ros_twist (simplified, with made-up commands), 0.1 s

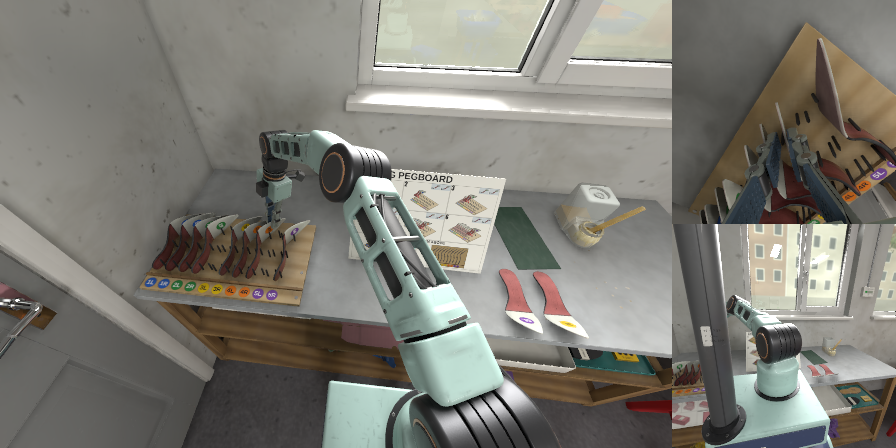R 580 412 87, -9 18 -98, -66 -74 -8, 13. Base. Head 6 49. Camera -2 143 761, 66 7 -75, 10 -99 0

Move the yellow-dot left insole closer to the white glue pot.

twist: {linear: {x: -0.025, y: -0.051, z: 0.123}, angular: {x: 0.08, y: 0.01, z: -0.34}}
gripper: {position: 0.013}
cmd_vel: {linear: {x: 0.000, y: 0.000}, angular: {z: 0.00}}
head: {pan: 0.00, tilt: 0.00}
